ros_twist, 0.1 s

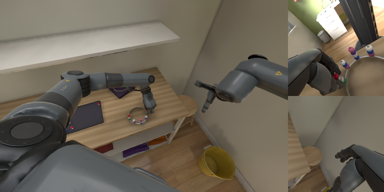R 520 -144 1073, 0 0 -100, 96 -28 0, 96, tips 17 -13 122, 29 106 123, 6 107 125, -18 107 121. L 502 149 845, 0 1 -100, 64 77 1, 10, tips 17 -32 124, 25 -61 124, 6 -55 124, -14 -42 57. Camera 121 27 1500, 58 23 -78, 36 -93 0

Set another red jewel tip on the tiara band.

right_twist: {linear: {x: 0.000, y: 0.001, z: 0.000}, angular: {x: 0.00, y: 0.00, z: 0.00}}
right_gripper: {position: 0.096}
right_thumb: {thumb_x: 0.000, thumb_y: 0.000, thumb_z: 0.000}
right_index: {index_x: 0.000, index_y: 0.000, index_z: 0.000}
right_middle: {middle_x: 0.000, middle_y: 0.000, middle_z: 0.000}
right_ring: {ring_x: 0.000, ring_y: 0.000, ring_z: 0.000}
left_twist: {linear: {x: -0.008, y: 0.003, z: -0.005}, angular: {x: 0.04, y: -0.03, z: 1.73}}
left_gripper: {position: 0.015}
left_thumb: {thumb_x: -0.001, thumb_y: 0.015, thumb_z: -0.005}
left_index: {index_x: 0.001, index_y: -0.023, index_z: 0.000}
left_middle: {middle_x: 0.000, middle_y: -0.034, middle_z: 0.000}
left_ring: {ring_x: 0.000, ring_y: 0.000, ring_z: 0.000}
